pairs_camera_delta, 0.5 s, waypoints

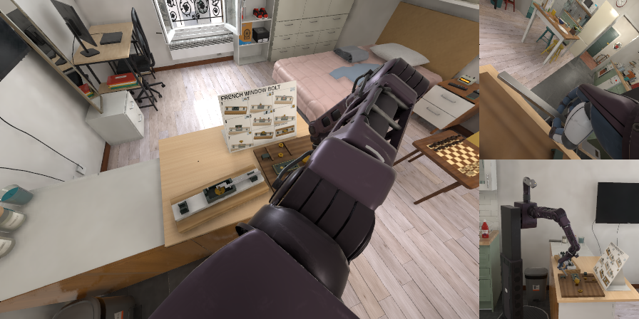R 345 52 678, 0 57 82, 43 74 -52, 3, tips 14 28 90, 16 48 91, 6 38 53, -8 34 48, -18 34 44. Base. Head -48 55. Camera 710, 0 -57 -82

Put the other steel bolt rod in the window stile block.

position x=+0 y=-34 z=-48 grip=-3 thumb thumb_x=+2 thumb_y=+6 thumb_z=-3 index index_x=+0 index_y=-7 index_z=-4 middle middle_x=+0 middle_y=+0 middle_z=+0 ring ring_x=+0 ring_y=+0 ring_z=+0 little little_x=+0 little_y=+1 little_z=-1 | base forward=+0 left=+0 turn_left=+0.0
